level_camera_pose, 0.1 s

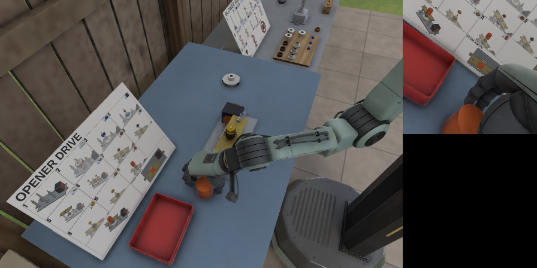R -22 731 364, 0 100 0, -90 0 43, 63, tips 19 15 148, 31 98 150, 8 97 150, -14 49 74. Camera 778, -3 79 61, 100 4 0
R495683341500600500410500543063t500500500i500500500m500500500r500500500

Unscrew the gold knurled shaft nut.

Ri500499500r500499505
